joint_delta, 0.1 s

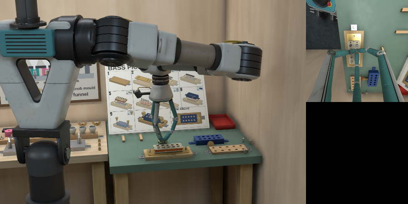R joints 61 66 -78 129 71 -86 78, 440 -278 64, 0 0 -100, 96 -27 0, 4, tips 0 -8 198, 8 4 199, -8 4 199. Torso joints 439. Base. Camera -1154 -473 653, 95 13 -27, 13 -99 -3

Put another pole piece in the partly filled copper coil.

R495500499495497507495499t500511495i485491493m516491493 B500500500
